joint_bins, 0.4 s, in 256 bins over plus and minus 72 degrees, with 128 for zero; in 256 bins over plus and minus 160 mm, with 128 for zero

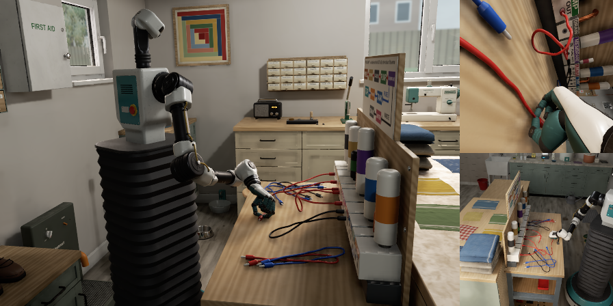R joints -27 27 101 -19 -98 72, 135 -494 0, -55 -17 -82, 26 -96 2, 0, tips 18 37 105, 20 49 106, 6 44 67, -10 40 59, -21 40 54. Torso joints 425. Base. Camera -1002 -1350 593, 73 65 -22, 66 -75 -4

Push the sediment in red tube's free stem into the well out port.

126 131 134 131 124 128 0 128 129 127 128 128 128 128 129 126 127 129 127 127 130 126 128 128 128 128
